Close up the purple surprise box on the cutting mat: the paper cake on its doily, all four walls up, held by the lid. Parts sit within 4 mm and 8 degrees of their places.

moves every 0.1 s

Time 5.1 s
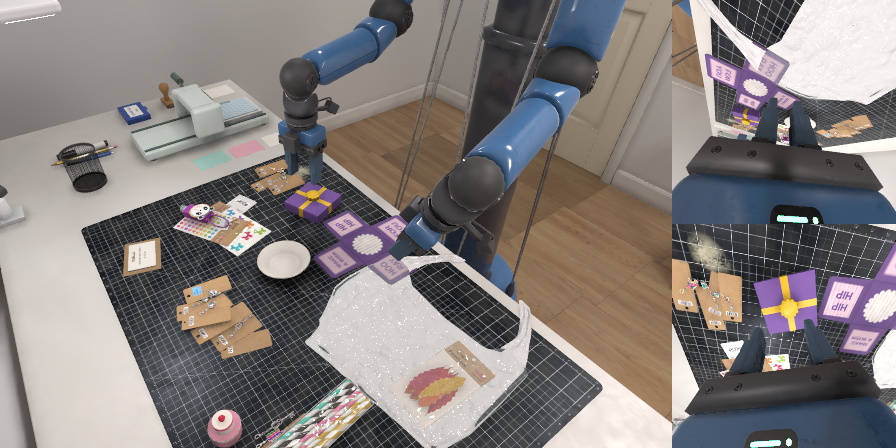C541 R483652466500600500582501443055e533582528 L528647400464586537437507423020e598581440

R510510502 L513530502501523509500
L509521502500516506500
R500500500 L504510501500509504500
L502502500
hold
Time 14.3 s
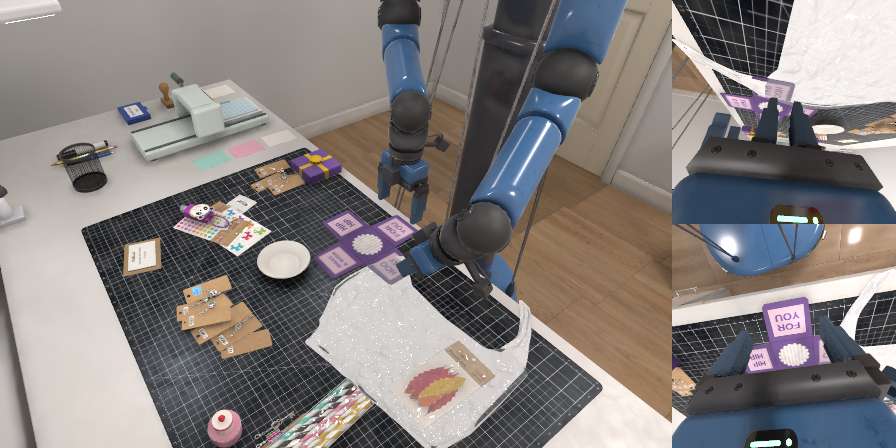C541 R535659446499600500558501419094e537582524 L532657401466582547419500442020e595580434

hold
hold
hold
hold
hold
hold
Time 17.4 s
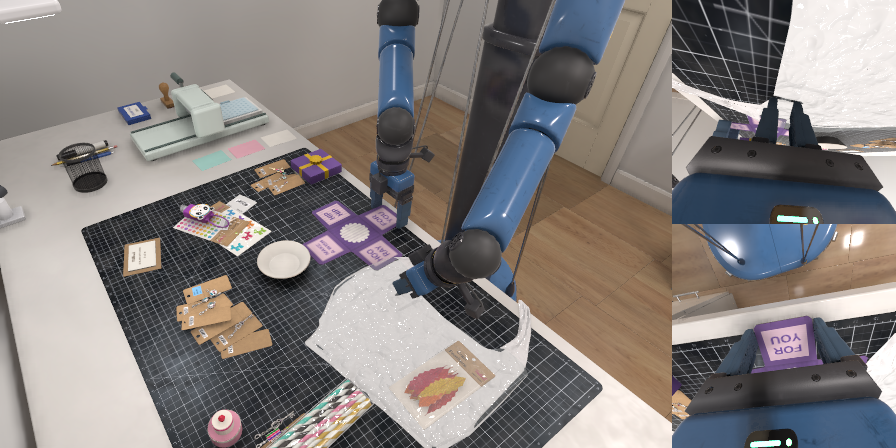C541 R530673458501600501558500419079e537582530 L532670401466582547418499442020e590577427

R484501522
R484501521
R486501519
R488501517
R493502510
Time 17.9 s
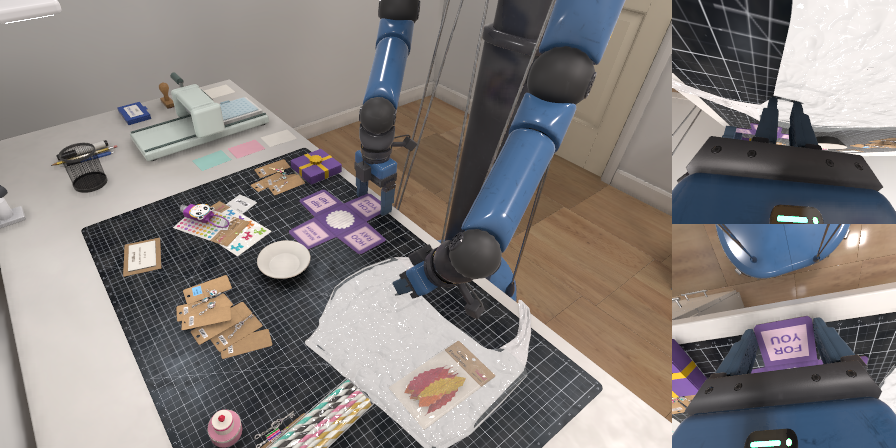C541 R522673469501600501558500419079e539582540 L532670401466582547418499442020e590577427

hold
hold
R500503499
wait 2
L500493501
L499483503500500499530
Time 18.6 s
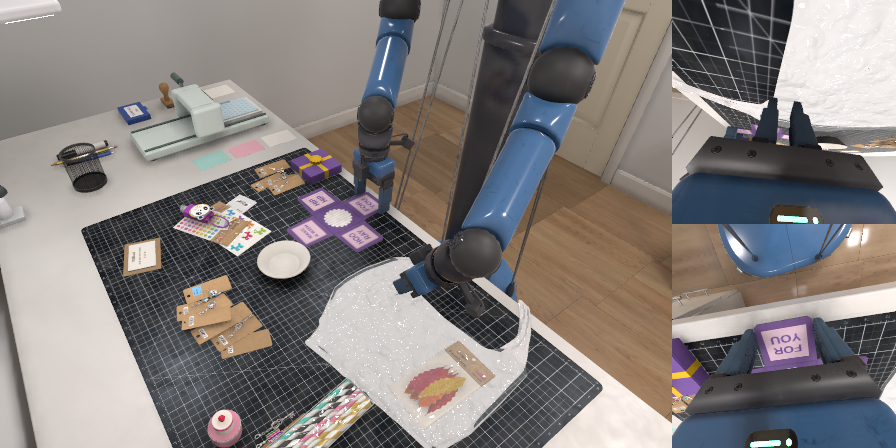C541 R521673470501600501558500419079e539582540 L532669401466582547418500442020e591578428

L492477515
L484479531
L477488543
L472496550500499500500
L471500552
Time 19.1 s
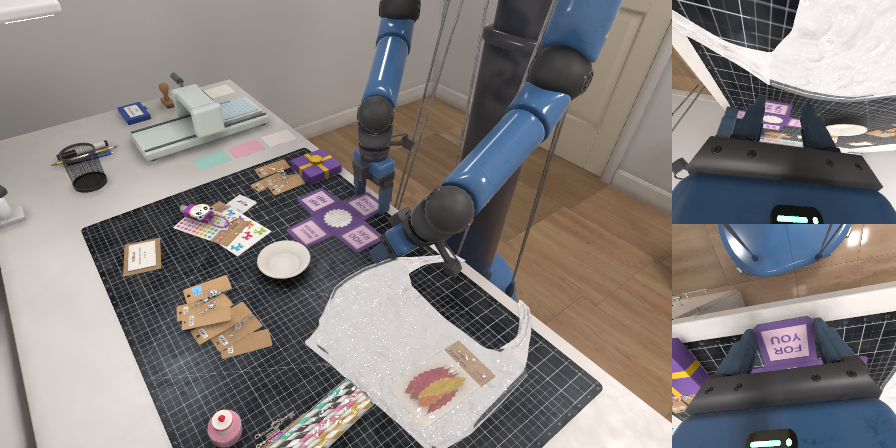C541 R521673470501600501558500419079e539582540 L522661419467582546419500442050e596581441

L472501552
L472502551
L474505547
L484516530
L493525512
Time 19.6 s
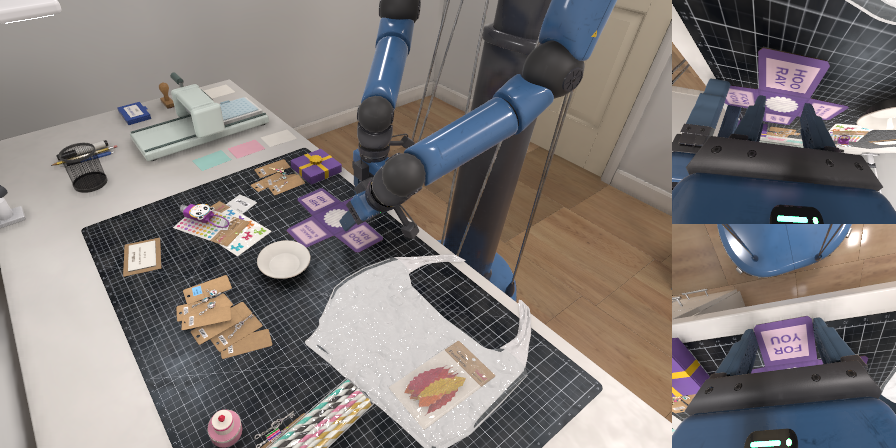C541 R521673470501600501558500419079e539582540 L509665443467582546419500442050e594581445

L498521502
L500513500
L500507500
hold
hold
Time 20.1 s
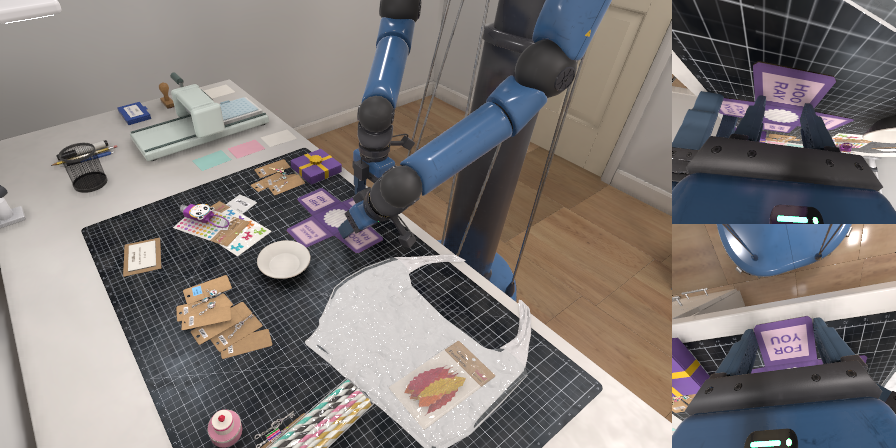C541 R521673470500600500558500419079e539581540 L509670444466582547419500442050e590580443

R500501501
R500499501
R500496501
R500494500
R499493500
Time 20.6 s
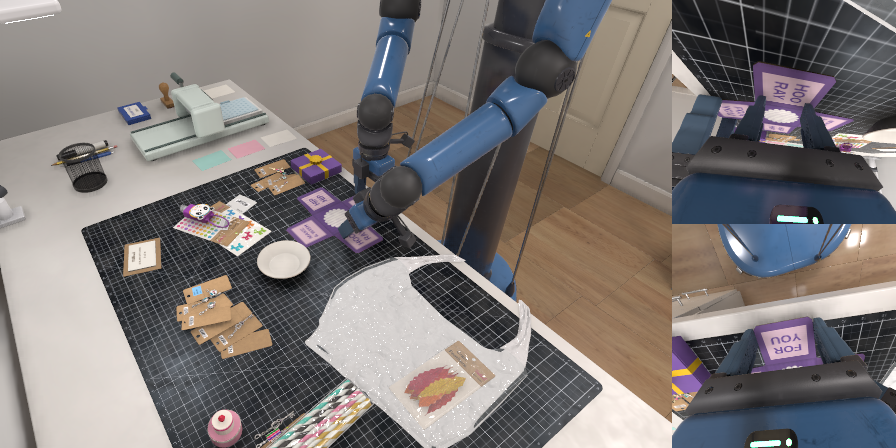C541 R521671470501600501558500419079e539582541 L509670444466582547419500442050e591580443

R497490498
R495487496
R492486494
R490487492
R491491493
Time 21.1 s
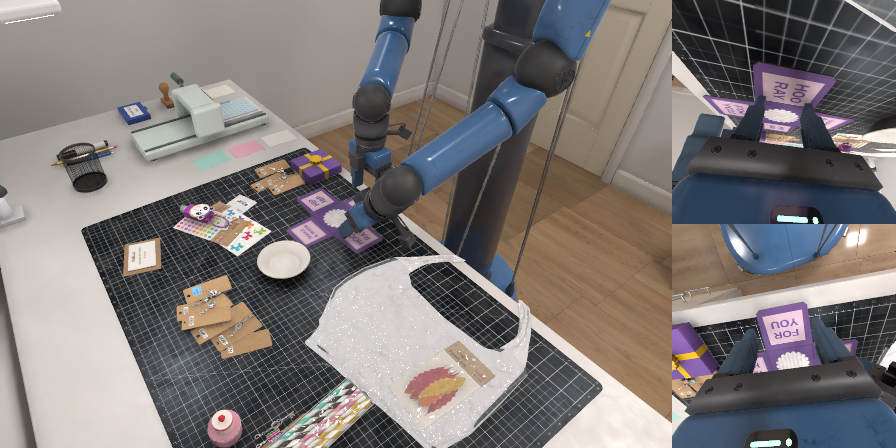C541 R519665468501600501558500419075e539582540 L509670444466582547419500441050e591580443

hold
hold
hold
L499500500500500500500
hold
hold
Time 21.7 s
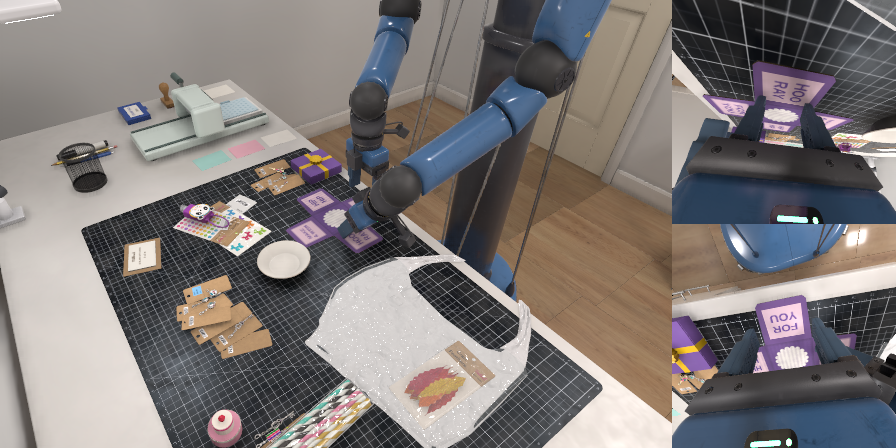C541 R517664467501600501558500419075e539582540 L508670444466582547419500441050e591580444

hold
L501501500
R500500500500500500519 L501502500
L503504500
R501502501 L504506500
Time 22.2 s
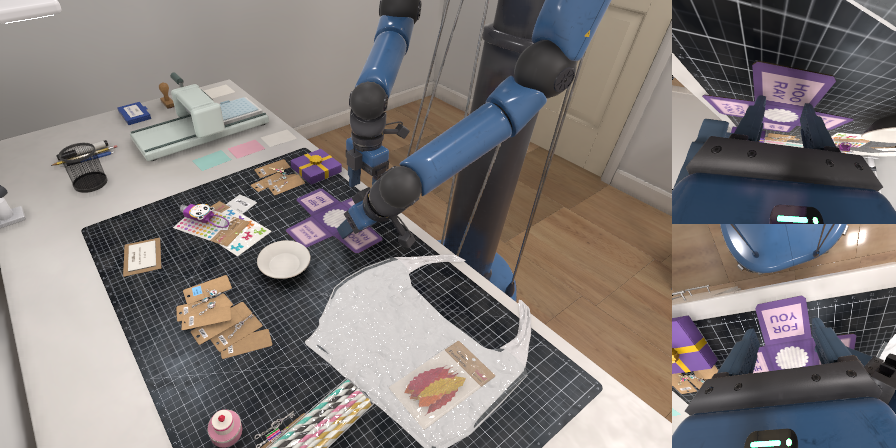C541 R517664467501600501558500419075e539582540 L508670444466581547419500441050e591580443

R504508503
R507514505
R508518505
R506518505
R503513502
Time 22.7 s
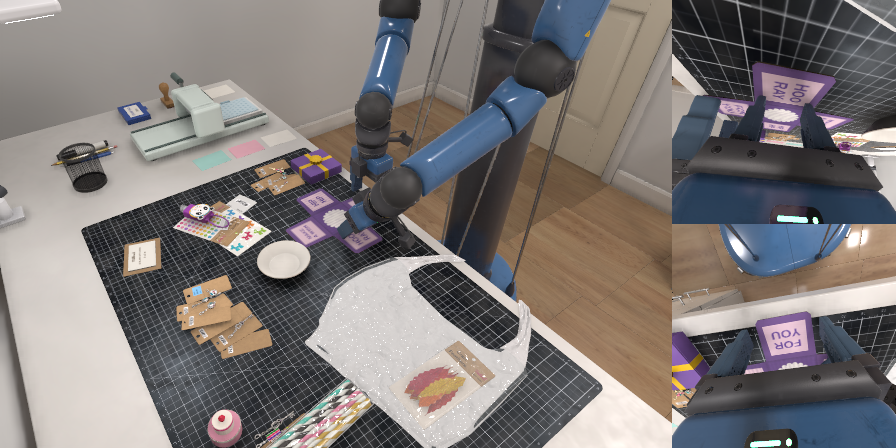C541 R520671470501600501558500419094e539582540 L508670444465581547419500441050e590580443

R501508500
hold
R500502500500500500481
hold
hold
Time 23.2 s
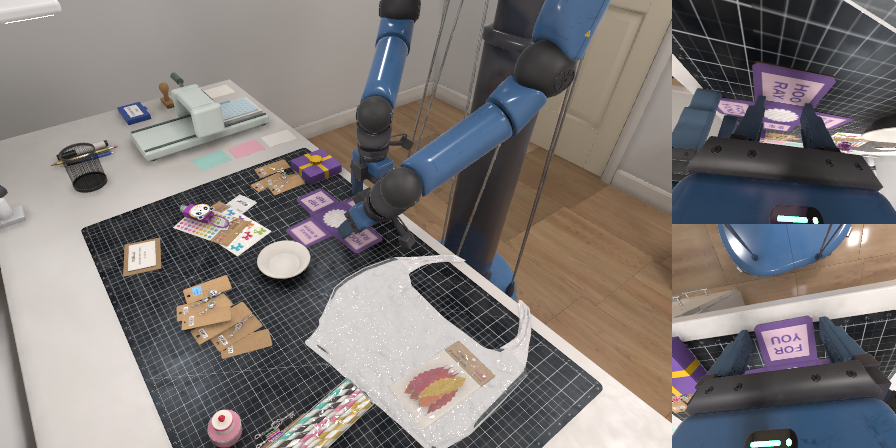C541 R521673470501600501558500419094e539582540 L508670444465581547419500441050e590580443

hold
hold
hold
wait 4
R500500500
R500498499
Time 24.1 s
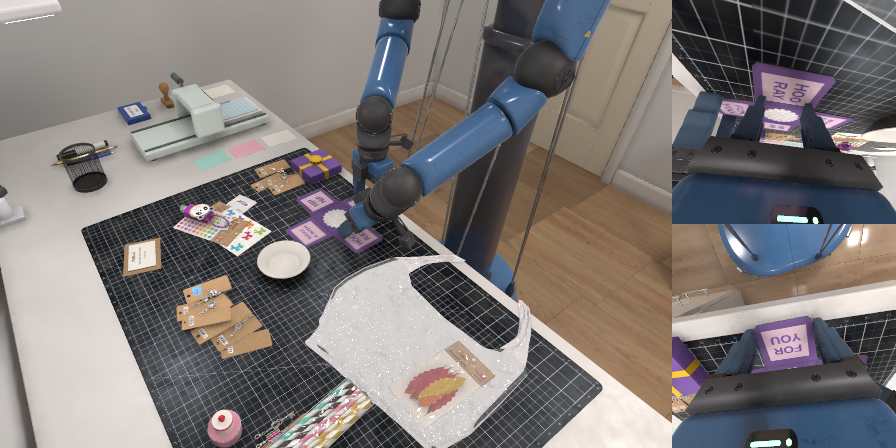C541 R521673470501600501558500419079e539582540 L508670444465581547419500441050e591580443

R500496499
R499494499
R498492499
R497489498
R495487496
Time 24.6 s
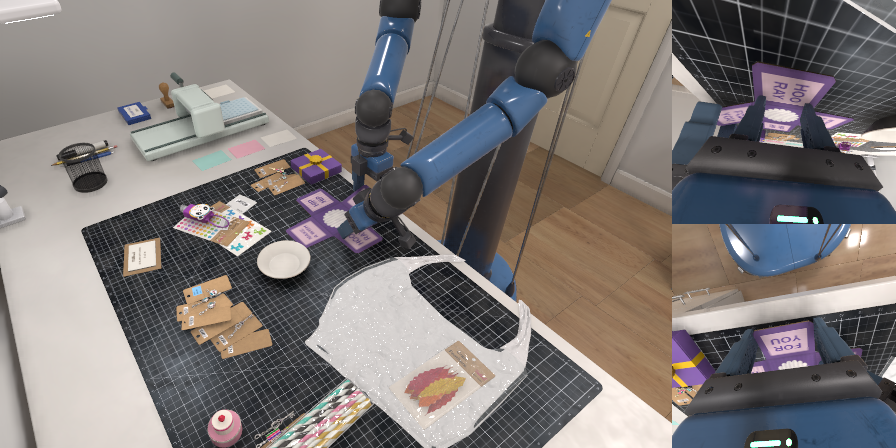C541 R520668469501600501558500419079e539582541 L508670444465581547419500441050e591580443

R493486494
R490487493
R489490492
R490493493
R492496494499500500515
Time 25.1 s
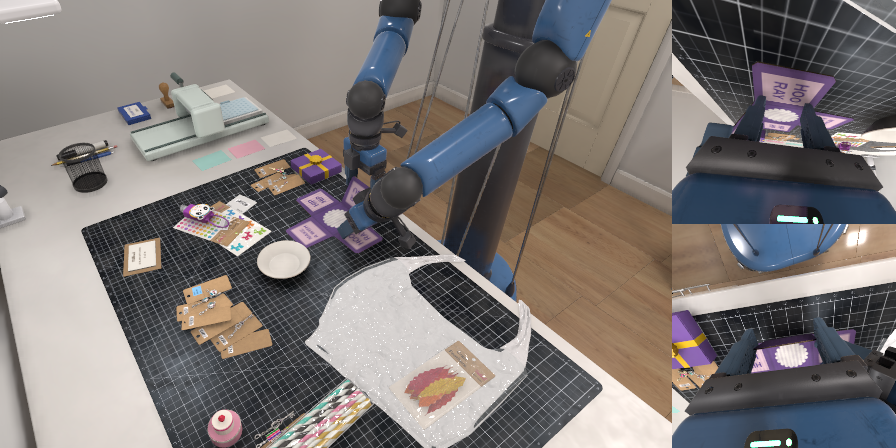C541 R515662466501600501559500419079e539582538 L508670444465581547419500441050e591580443

R495498497
hold
hold
R501499500
R508494506 L503506501
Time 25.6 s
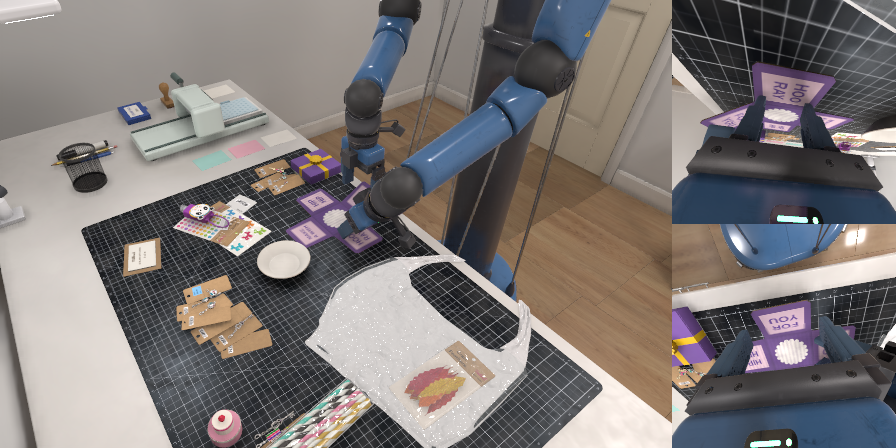C541 R515661466501600500559499419094e539582538 L508670444465581547419500441050e591580443

R516490513500500501460
R523495522500500501460
R526503527500500500460
R517515519500500500460
R504523505500500500460
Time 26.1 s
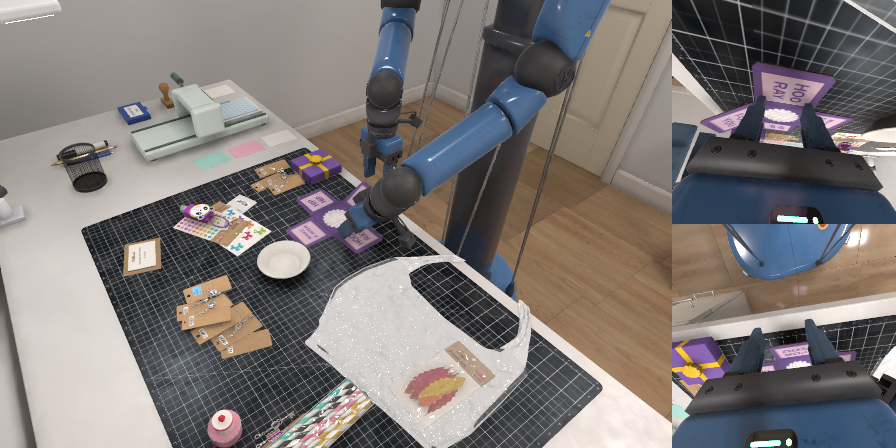C541 R526664476500600500559500419054e540580551 L508670444465581547419500441050e590580443

R496514497500500500473
R492498493499500500500
R490489492497500503500 L503506501499501499500
R489487492496500506500
R484488489495500508500
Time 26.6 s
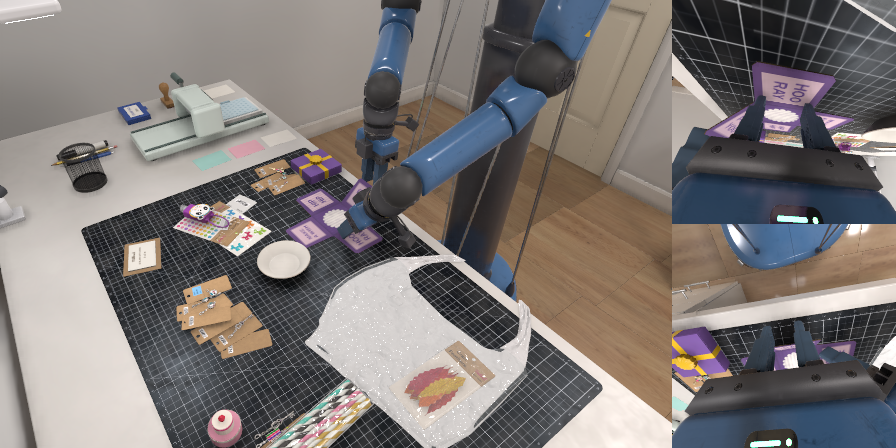C541 R521661473494600495559500419030e541580550 L508670444466581547419499441050e590580443

R480489486494500509500
R478492484493500509500
R479495484494500509500
R480497485496501506500
R481499486497500503500
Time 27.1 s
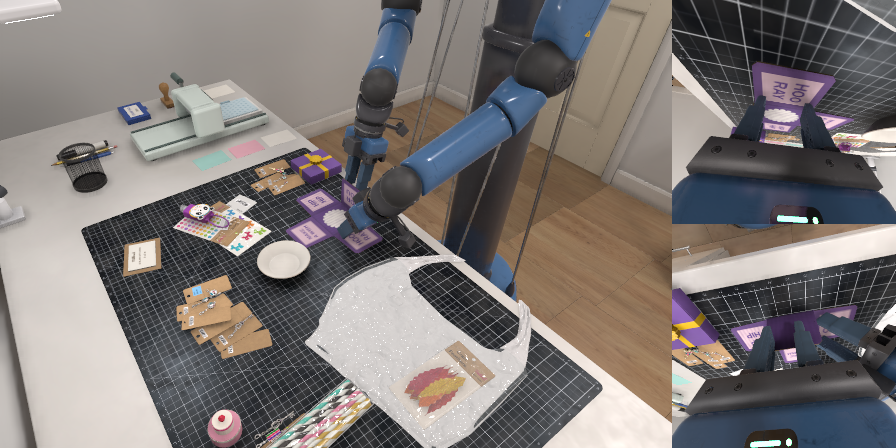C541 R510658465480597485558500419030e541580548 L508670444466581547419500441050e590580443

R481503487499500502500
R482507487
R484511488
R486514489
R488517492
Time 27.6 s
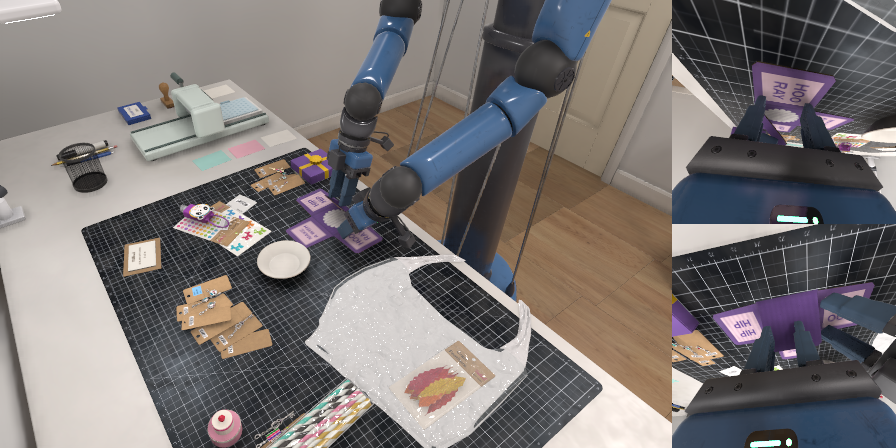C541 R501663458479597485558500419030e539582539 L508670444466581547419500441050e591580443

R491519494
R495517496
R498513498
R499507499
hold
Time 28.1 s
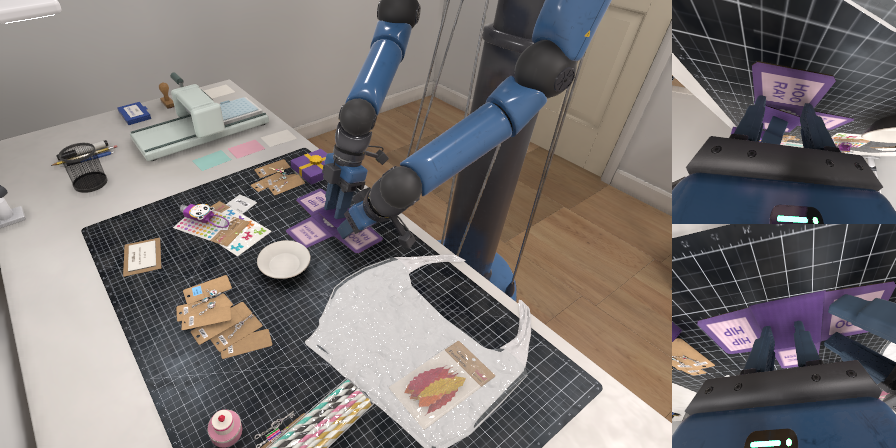C541 R499670457479596485558500419030e537582534 L508670444466581547419500441050e591580443

hold
hold
hold
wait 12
R499501499
hold
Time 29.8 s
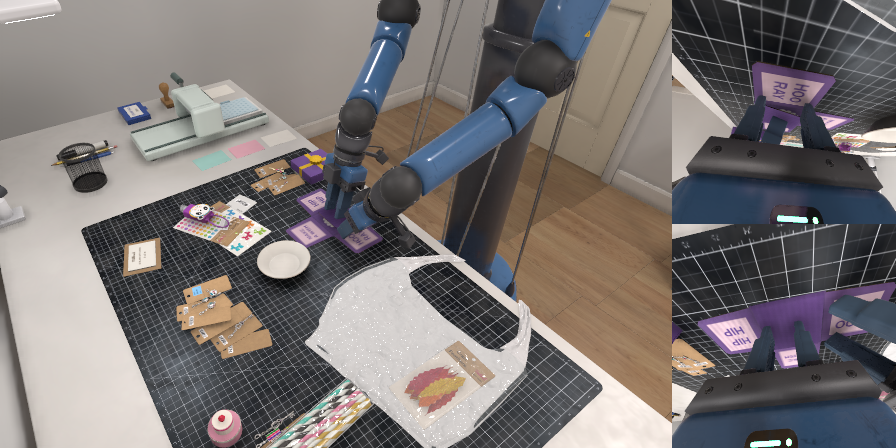C541 R499670457479597485558500419030e537582534 L508670444466581547419500441050e590580443

hold
R500492500
R501482501
R506474504
R512471508
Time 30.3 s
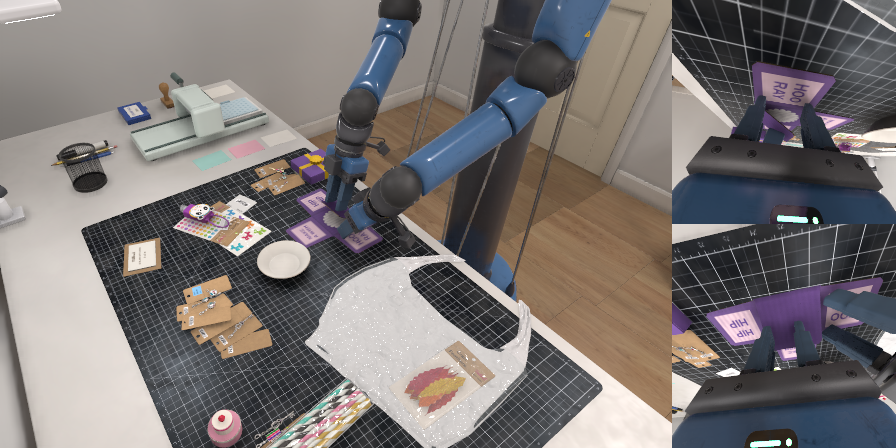C541 R500663458479596485558500419030e539582538 L508670444466581547419500441050e591580443

R516475512
R516479511500500499540
R506479503501500498540
R494479493503500497540
R482485483505500494540
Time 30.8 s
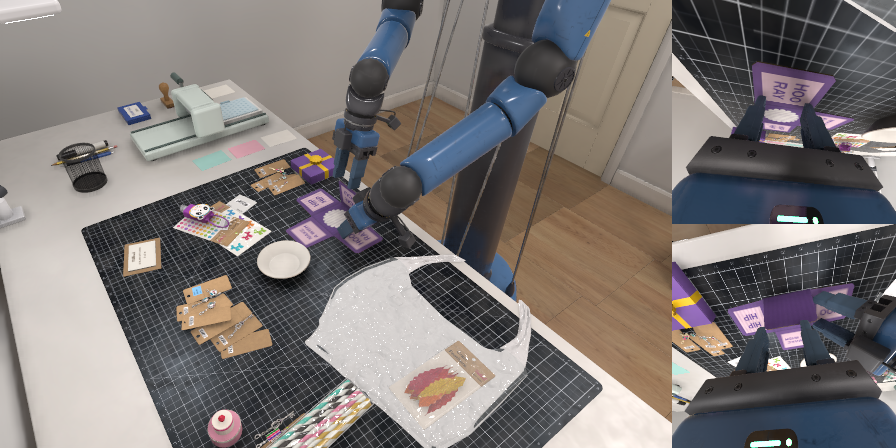C541 R505650461481597486558500419053e540581543 L508670444466582547419500441050e590580443

R473492476507500491540
R470496474507500489527
R473496475507500490500
R479497481506500493500
R486498488504500495500
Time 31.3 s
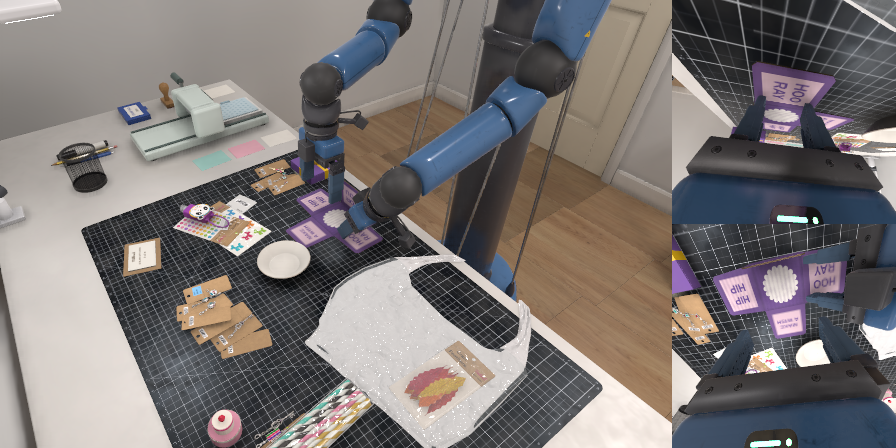C541 R491647448498600498558500419094e530581519 L508670444466581547419500441050e591580443

R493498494
R498499498
hold
hold
hold
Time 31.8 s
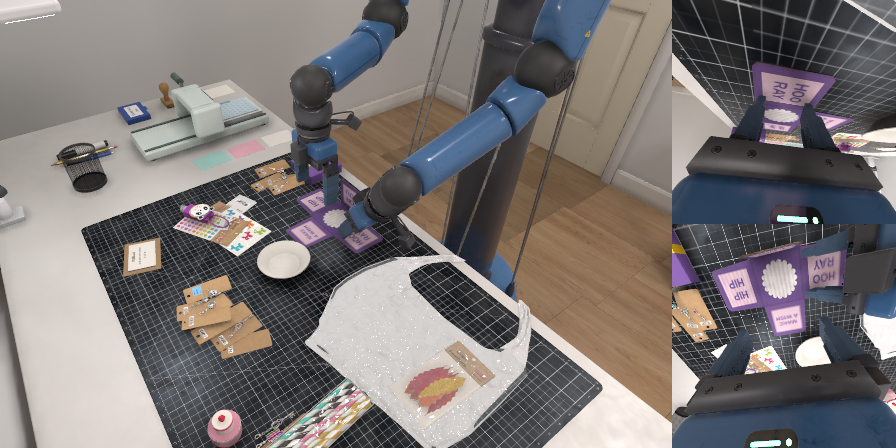C541 R489647447500600500558500419094e528580516 L508670444466581547419500441050e590580443

hold
hold
R491507493
R483517487
R479529483500499500500
R479539483
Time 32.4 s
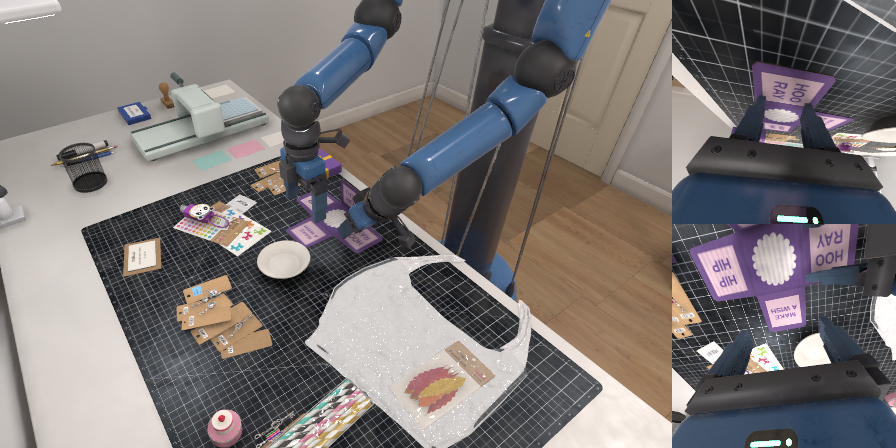C541 R482657442500600500559500419094e523578509 L508670444466582547419500441050e590580443

R486543490499500501500
R495541496
R500531499
R500518500
R500508500
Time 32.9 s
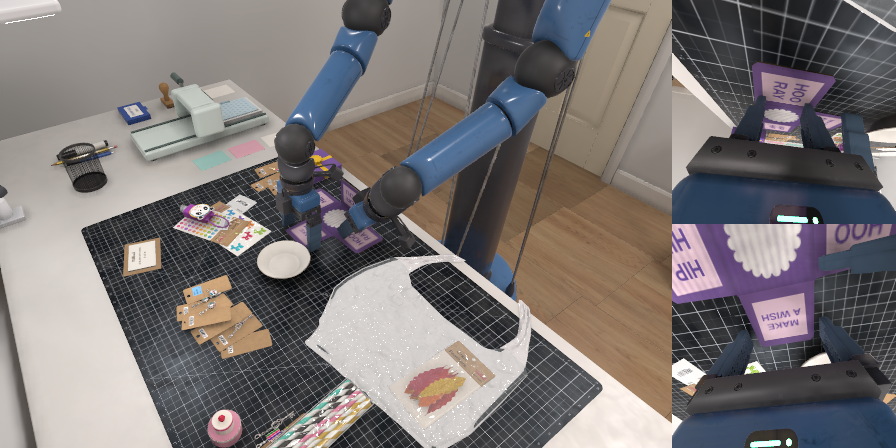C541 R480673440499600499559500419094e516573499 L508670444466581547419500441050e590580443

R500503500500500501481
hold
R500502500
hold
hold
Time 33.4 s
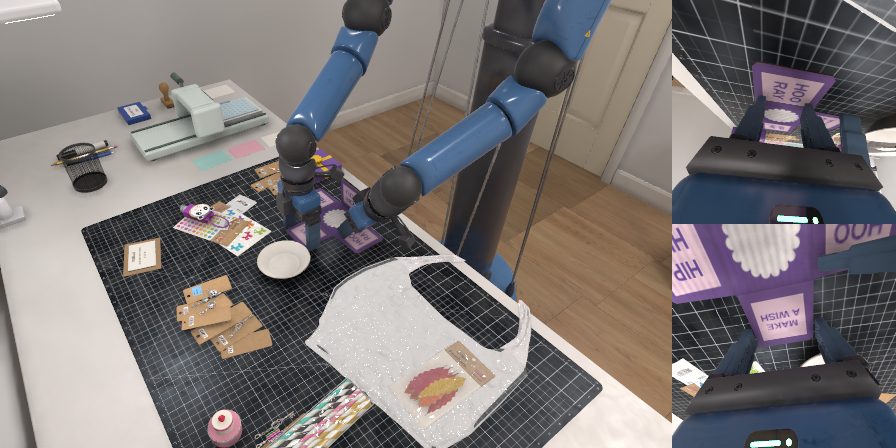C541 R480673440499600499559500419080e516573499 L508670444466581547419500441050e590580443

hold
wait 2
R500500501
R500498501
R500497501
R500495501
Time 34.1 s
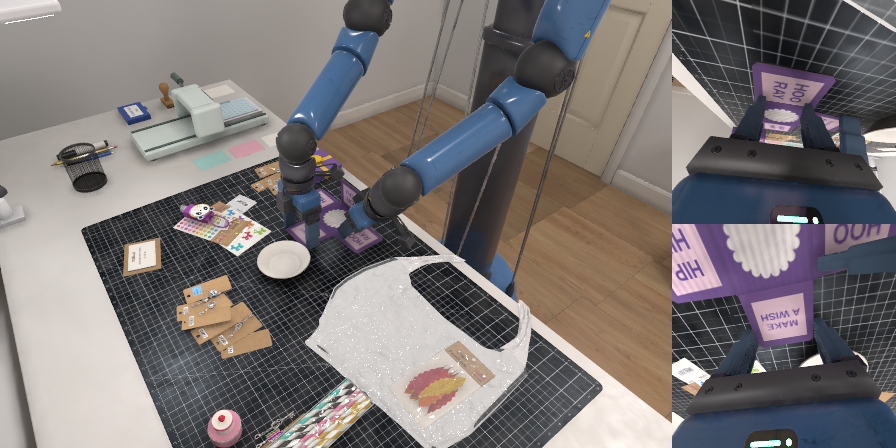C541 R480672440498600499559500419079e517574500 L508670444466581547419500442050e590580443

R501492501
R502490502
R504488504
R506487505
R508488507
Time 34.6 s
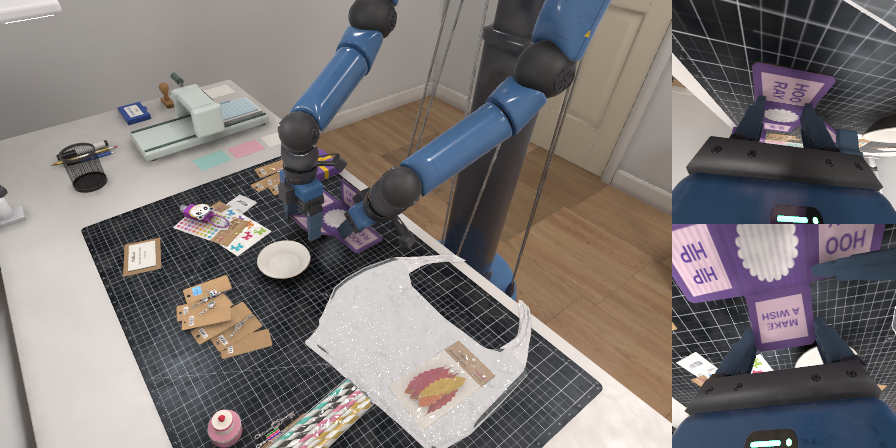C541 R482666441498600499559500419079e520576505 L508670444466581547419500442050e590580443

R510490508
R509494507
R507497506501500499515
hold
hold
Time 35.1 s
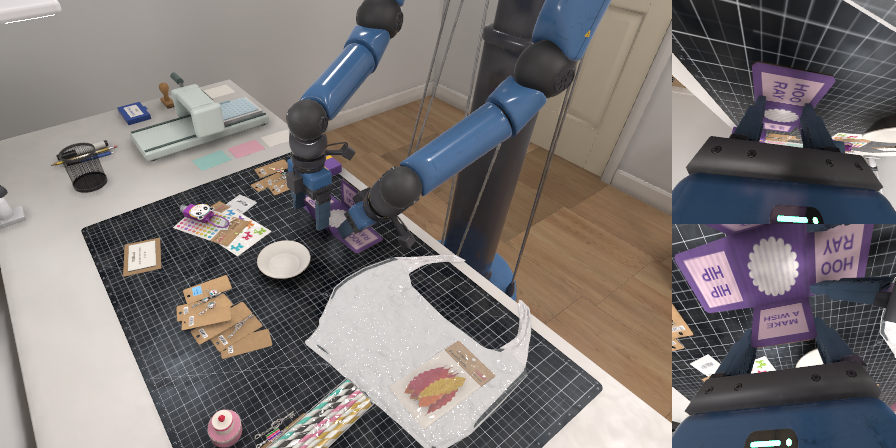C541 R486662444499600499559500419079e524578510 L508670444466581547419500442050e590580443

hold
hold
hold
R498499498
R492493494
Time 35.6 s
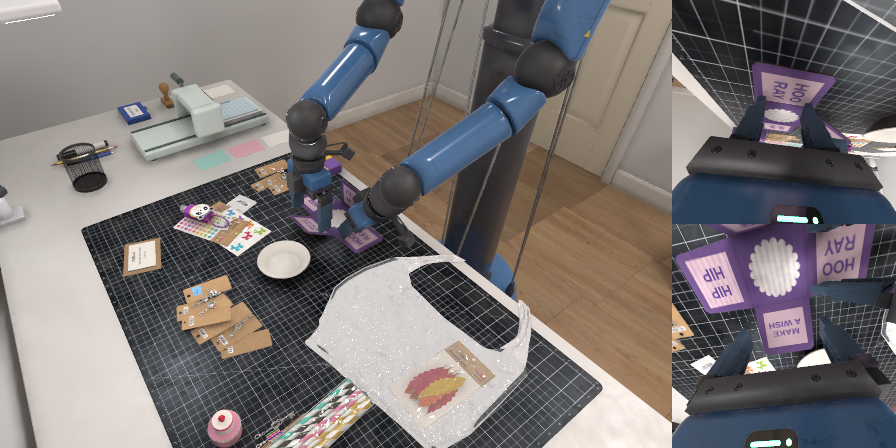C541 R486662444499600499559500419094e524578510 L508670444466582547419500442050e590580443

R482487490500500499460
R471490485500500499460
R465499483501500499460
R476513489
R493522496
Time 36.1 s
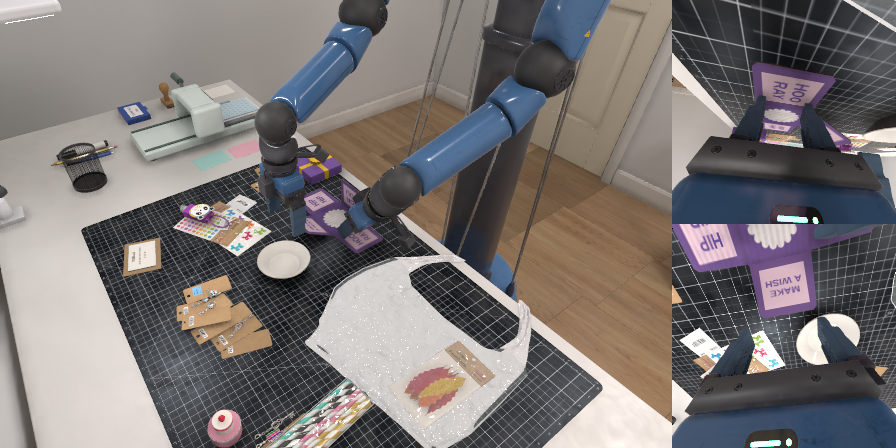C541 R472661438501600500559500419082e514572498 L508670444466582547419500442050e590580443

R504514502499500501460
R507499505499500501463
R510490508
R512488508
R518489512
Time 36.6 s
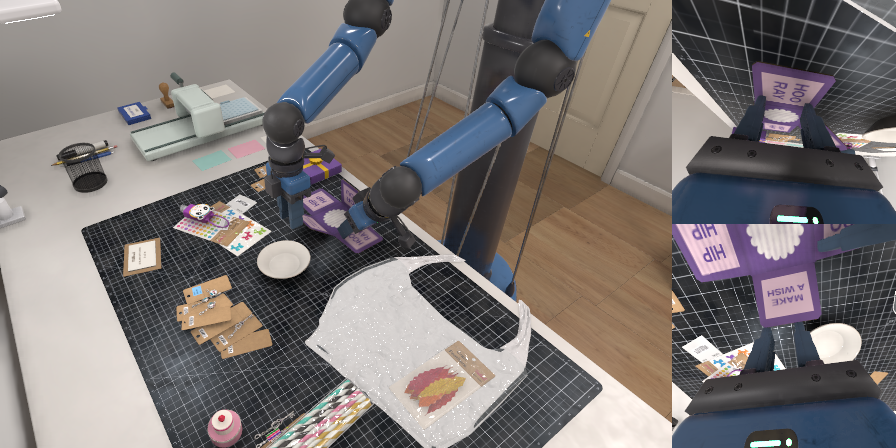C541 R476661440499600499559500419030e518575503 L508670444466582547419500442050e590580443

R522490515
R525495518
R525499519
R524502517
R521504515
